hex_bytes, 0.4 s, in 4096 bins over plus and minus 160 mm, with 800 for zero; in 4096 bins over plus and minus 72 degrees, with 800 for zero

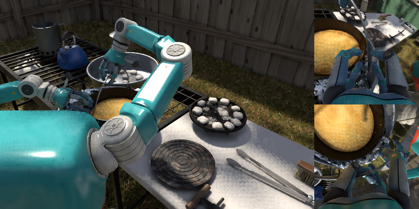R -201 492 905, -40 89 -22, -82 -46 -35, 0, tips 0 15 87, 39 0 123, 0 13 123, -40 0 123. L -262 554 789, 90 43 -2, 38 -82 -43, 31, tips 0 22 123, 23 0 123, 0 -23 123, -23 0 123. Camera 754, 0 56 83, 100 0 0

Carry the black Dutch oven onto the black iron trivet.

800800800800800800FFF8008A67DC8008008008008008008008008007F8825904800800800DDC8007B68007BE800801800841801842800801
